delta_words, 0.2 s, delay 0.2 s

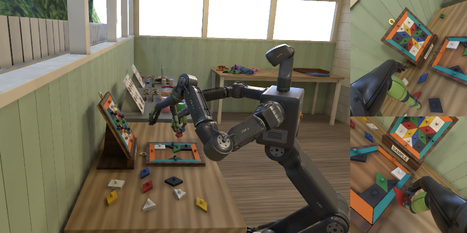R 43 584 1747, 1 99 -11, -96 -2 -26, 6, tips 15 35 124, 24 57 125, 7 56 125, -10 42 57, -22 41 52. L -30 407 1319, 0 100 0, 90 0 -44, 96, tips 15 12 123, 21 -106 124, 4 -106 125, -13 -107 122, -28 -104 102. Base. Camera 666, 1 27 96, 100 -3 0

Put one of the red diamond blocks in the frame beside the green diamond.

R left 36 near 87 tipnear 3 ccw 21 close 6t501509497i499496498m499495498r499501499l500501499 L right 0 tipaway 0 B500500500
